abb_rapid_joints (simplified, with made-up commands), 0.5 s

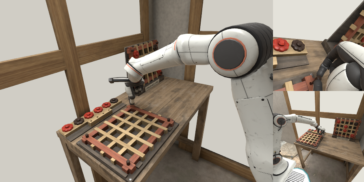R joints 22 21 93 -43 39 42, 687 -308 67, 5 -4 -100, 63 -77 6, 0, tips 24 50 154, 26 81 157, 9 63 89, -14 60 80, -31 59 72. Torso joints 342. Base. Camera 213 332 524, 50 -75 -44, -84 -53 -6
MoveAbsJ [22.1,20.7,93.1,-43.1,39.0,41.6], v10, fine, tool0;
g_MoveTo 0.2;
Set_thumb [24.2,50.5,154.1];
Set_index [25.7,80.8,156.6];
Set_middle [9.2,63.1,89.3];
Set_ring [-14.4,60.0,79.6];
Set_little [-31.1,59.1,72.0];
Set_torso [342.5];
Set_base [0.0,0.0,0.0];

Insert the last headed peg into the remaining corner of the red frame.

MoveAbsJ [21.9,20.2,96.7,-49.1,33.7,50.3], v50, fine, tool0;
g_MoveTo 0.0;
Set_thumb [25.2,53.8,153.0];
Set_index [26.9,77.9,154.5];
Set_middle [9.2,63.2,89.3];
Set_ring [-14.7,60.3,79.4];
Set_little [-30.5,59.1,71.8];
